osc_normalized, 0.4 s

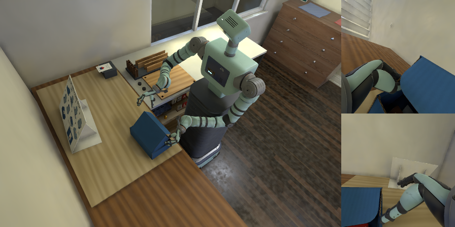R 510 -155 1000, 51 44 -74, 83 -48 29, 81, tips 12 -9 104, 17 84 106, 3 88 106. L 526 107 920, 92 -31 -25, -32 -95 0, 0, tips 13 -32 104, 18 -44 106, 4 -44 104. Base. Camera 962 584 2050, -42 -45 -79, -80 59 9

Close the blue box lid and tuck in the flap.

[-0.030, 0.203, 0.074, -0.355, 0.127, 0.218, -0.99, 0.000, 0.000, 0.000, 0.000, 0.000, 0.000, 0.000, 0.000, 0.000, 0.000, 0.000, 0.000, 0.000, 0.000, 0.000, 1.00, 0.000, 0.000, 0.000, 0.000, 0.000, 0.000, 0.000, 0.000, 0.000, 0.000, 0.000, 0.000]
